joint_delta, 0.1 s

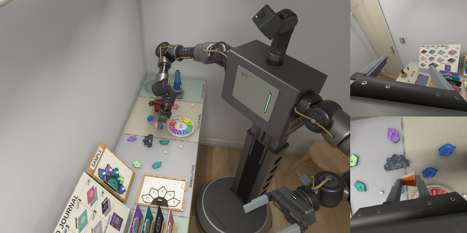R joints 37 70 -73 124 -65 -49 -13, 341 -443 102, 25 -17 -95, -58 -82 0, 37. L joints 11 81 7 137 -33 -31 -104, 533 392 549, 96 -22 -15, -27 -86 -44, 110. Torso joints 886. Base. Camera 881 507 1199, -41 -60 -69, -82 57 0

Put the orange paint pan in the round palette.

R441570486544575520370491 L500501500501500499501500 B500500500
